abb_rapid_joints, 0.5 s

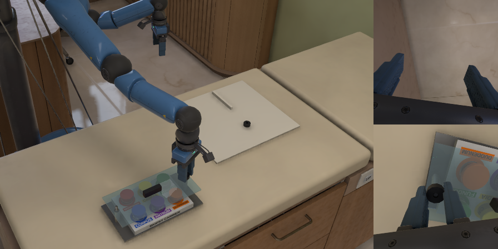R joints 62 58 36 0 -93 169, 385 -785 859, 0 0 -100, -78 -63 0, 26. L joints -18 22 93 0 -115 18, 529 67 816, 0 0 -100, 0 100 0, 94. Torso joints 598. Base. Camera 30 -1774 1925, 26 73 -63, 95 -30 4
T_ROB_R: MoveAbsJ [61.8,57.8,35.6,0.0,-93.3,169.1], vmax, fine, tool0;
T_ROB_R: g_MoveTo 26.2;
T_ROB_L: MoveAbsJ [-18.3,21.9,93.0,0.0,-114.8,18.3], vmax, fine, tool0;
T_ROB_L: g_MoveTo 94.0;
Set_torso [598.2];
Set_base [0.0,0.0,0.0];

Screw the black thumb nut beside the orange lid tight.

T_ROB_R: MoveAbsJ [61.8,57.9,35.6,0.0,-93.3,170.1], vmax, fine, tool0;
T_ROB_R: g_MoveTo 41.2;
Set_base [0.1,0.0,0.0];
